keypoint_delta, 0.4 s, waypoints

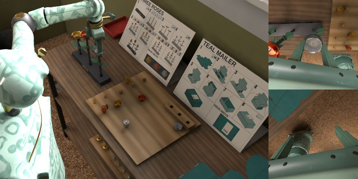R 171 901 243, 0 100 0, 17 0 -99, 110. L -172 918 1131, 0 100 1, 36 1 -93, 43. Base. Camera 1127, 0 73 68, 100 1 0

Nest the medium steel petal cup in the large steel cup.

R500500500 L500509500496500510504500491 B500500500
